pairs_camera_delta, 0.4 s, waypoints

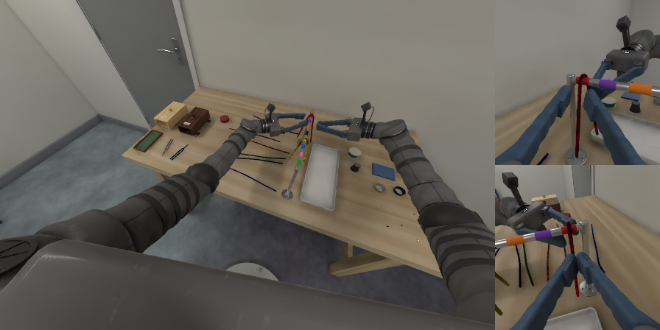R 322 -175 735, -79 -23 57, 54 -70 47, 0. L 249 -203 740, 98 -18 8, 19 89 -42, 20. Camera 619, 0 -61 -79

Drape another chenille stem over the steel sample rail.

R: position x=+4 y=+0 z=-5 rotation rx=+0.0 ry=+0.8 rz=-0.6 | L: position x=-10 y=-1 z=+2 rotation rx=+0.0 ry=-1.3 rz=+1.6
